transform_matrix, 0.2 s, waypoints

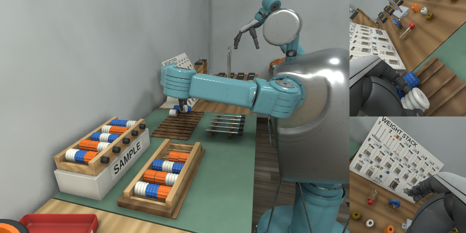R 440 -282 317, 0 0 -100, 100 0 0, 96, tips 15 -12 123, 21 106 124, 4 106 125. L 613 78 69, 0 0 -100, -30 95 0, 16, tips 15 -26 124, 16 -70 125, 6 -44 70. Base. Camera -11 939 447, 58 -73 -37, -80 -60 -7
right matrix: 0.000 1.000 0.001 0.440 1.000 0.000 0.000 -0.282 0.000 0.001 -1.000 0.317; gripper: 0.096; thumb: 0.015 -0.012 0.123; index: 0.021 0.106 0.124; middle: 0.004 0.106 0.125
left matrix: -0.954 -0.300 0.004 0.613 -0.300 0.954 0.002 0.078 -0.004 0.001 -1.000 0.069; gripper: 0.016; thumb: 0.015 -0.026 0.124; index: 0.016 -0.070 0.125; middle: 0.006 -0.044 0.070
base: 0.000 0.000 0.000

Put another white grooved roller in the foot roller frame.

right matrix: 0.001 1.000 0.001 0.440 1.000 -0.001 0.000 -0.282 0.000 0.001 -1.000 0.317
left matrix: -0.954 -0.300 0.014 0.596 -0.300 0.954 0.005 0.115 -0.014 0.001 -1.000 0.090; gripper: 0.002; thumb: 0.017 -0.046 0.118; index: 0.018 -0.049 0.119; middle: 0.006 -0.043 0.067
